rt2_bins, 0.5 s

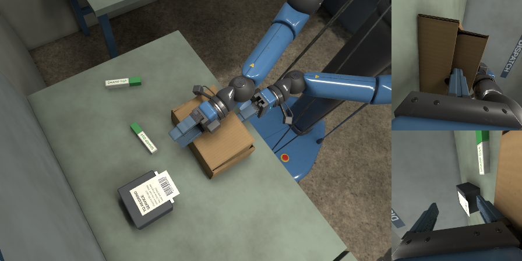R 689 2 129, 95 14 -28, -28 -2 -96, 91. L 493 17 90, 98 7 -19, 19 1 98, 0. Base. Camera 834 234 828, -26 -30 -92, -87 49 9

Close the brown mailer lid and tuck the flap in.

0 127 127 130 128 116 125 113 101 140 134 128 132 127 184 128 128 128
